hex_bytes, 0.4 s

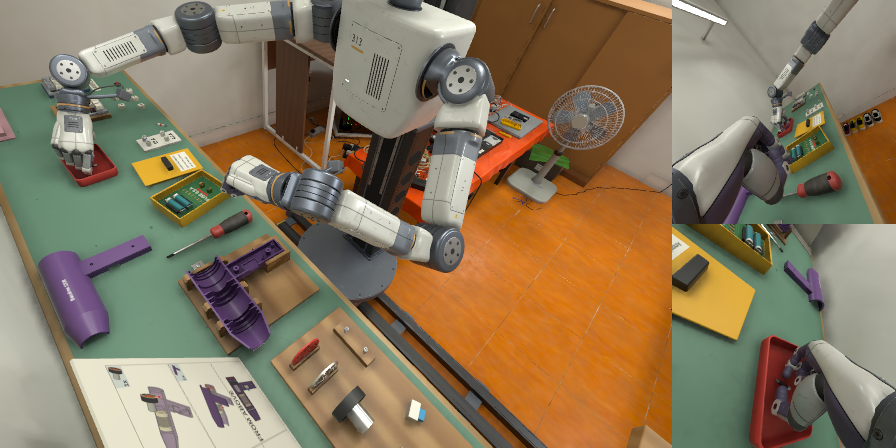R -551 596 663, -20 98 -3, 34 4 -94, 6, tips 18 32 106, 19 60 108, 6 44 65, -10 42 58, -21 41 52. L -126 466 498, -41 87 28, 72 50 -49, 0, tips 21 -44 81, 18 -48 124, 6 -44 74, -10 -41 66, -22 -39 60. Base. Camera 1399, 11 73 68, 99 -14 0

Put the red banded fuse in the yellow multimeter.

800800800800800800F258008137FF8037EC8018007FF83F8018018277FD7FE827800800800800800800FFF800800800800800800800800800800800800800800800800800800
